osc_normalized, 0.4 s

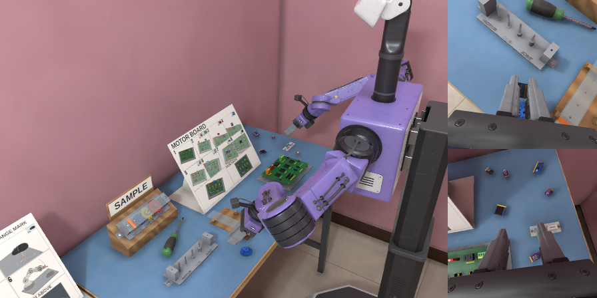R 471 -360 127, 64 -5 -77, -9 -100 0, 45. L 382 335 82, 54 27 -80, 45 -89 0, 15. Base. Camera -113 1157 987, 46 -73 -51, -86 -51 -4

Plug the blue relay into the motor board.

[0.000, 0.000, 0.000, 0.000, 0.000, 0.000, 0.04, 0.156, -0.447, 0.029, -0.001, -0.009, -0.442, 0.84, 0.000, 0.000, 0.000]
